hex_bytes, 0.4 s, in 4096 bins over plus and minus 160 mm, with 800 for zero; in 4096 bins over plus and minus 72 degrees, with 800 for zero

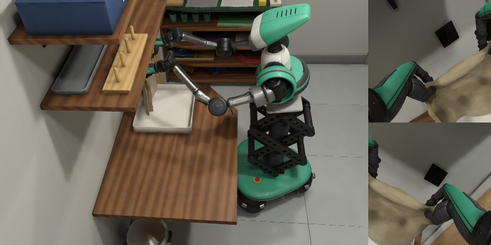R -306 1243 1772, -47 87 -11, -88 -46 10, 4, tips 12 31 123, 21 47 125, 4 53 124, -12 48 120, -28 88 109. L -324 1245 1593, -43 89 17, 87 46 -16, 4, tips 17 -32 123, 22 -49 125, 4 -54 122, -13 -48 122, -27 -85 110. Base. Camera 1552, -5 71 70, 100 7 0

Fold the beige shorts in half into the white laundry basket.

87C9159157FB7F37F6FFF80080080080080080080080080080080080080080080072F6F68E18027EB831FFF800800800800800800800800800800800800800800800800800800
